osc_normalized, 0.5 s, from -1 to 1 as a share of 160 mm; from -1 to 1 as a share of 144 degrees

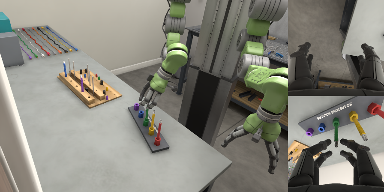R 444 -68 144, 29 -31 -91, 72 69 0, 22, tips 18 -19 147, 18 19 147, -18 19 147, -18 -19 146. L 452 377 176, 0 0 -100, 0 -100 0, 126, tips 18 74 147, 18 -74 147, -18 -74 147, -18 74 147. Base. Camera 1054 394 670, -67 -51 -54, -65 76 8

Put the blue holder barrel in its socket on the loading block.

[0.010, -0.167, 0.215, 0.000, 0.000, 0.006, 0.65, 0.000, 0.000, 0.000, 0.000, 0.000, 0.000, 0.000, 0.000, 0.000, 0.000, 0.000, 0.000, 0.000, 0.002, -0.001, 0.000, 0.000, 0.000, -1.00, 0.000, 0.000, 0.000, 0.000, 0.000, 0.000, 0.000, 0.000, 0.000, 0.000, 0.000, 0.000, 0.000, 0.000, 0.000]
